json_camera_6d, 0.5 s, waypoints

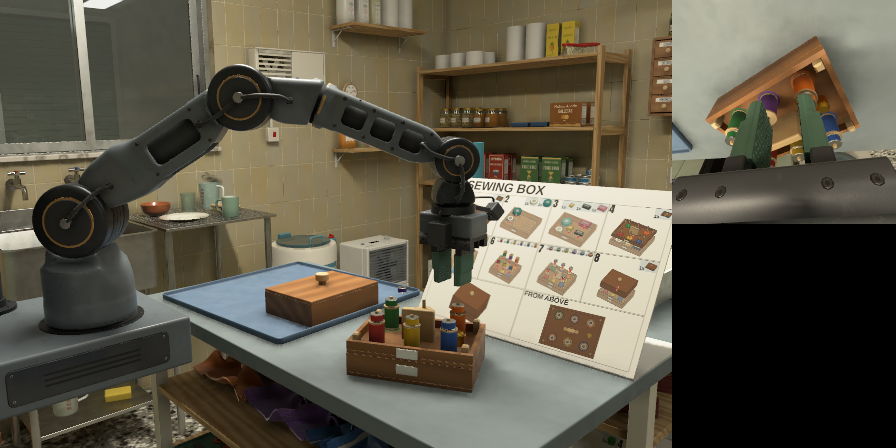R 190 83 947, 3 98 18, 72 10 -68, 27. Base. Camera 381, -2 -99 -17
{"arm": {"position": [0.190, 0.083, 0.947], "rotation": [0.691, -0.147, 0.708, 0.722, 0.100, -0.685], "gripper": 0.027}, "base": [0.000, 0.000, 0.000]}

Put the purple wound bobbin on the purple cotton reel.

{"arm": {"position": [0.163, 0.040, 1.124], "rotation": [0.684, -0.179, 0.707, 0.727, 0.097, -0.679], "gripper": 0.030}, "base": [0.000, 0.000, 0.000]}
